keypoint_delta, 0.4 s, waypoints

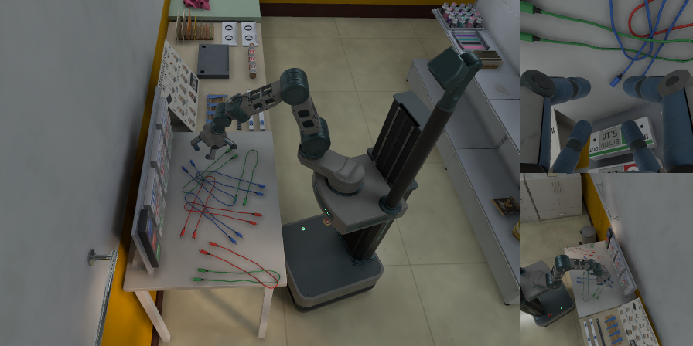R -173 1253 1094, -32 93 18, -92 -26 -28, 56, tips 0 -37 158, 38 0 158, 0 38 158, -38 0 158. Base. Camera 2189, 3 79 61, 100 -4 0

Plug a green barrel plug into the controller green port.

R429534492495489506556506561t500510496i485500495m500485495r515500495 B500500500
